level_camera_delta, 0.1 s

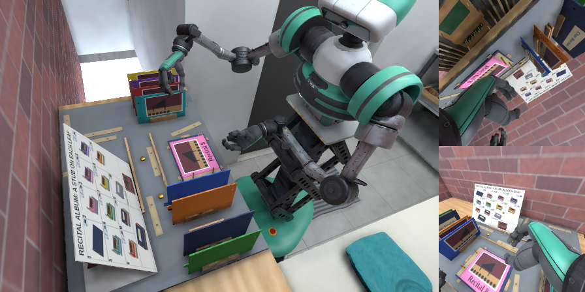R -92 608 800, 29 79 -53, -85 -4 -53, 22, tips 15 29 124, 24 67 125, 7 66 125, -10 40 66, -21 40 59. L 113 697 668, -79 -51 -33, 47 -86 20, 26, tips 15 -27 124, 24 -67 126, 6 -68 125, -10 -40 66, -21 -39 59. Base. Camera 868, 8 74 67, 99 -11 0

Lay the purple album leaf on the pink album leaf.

R488490538501532495499t500499500i500499499m500498499r500500501l500500500 L490506508500500500501t500500500i500500500m500500500r500500500l500500500 B500500500
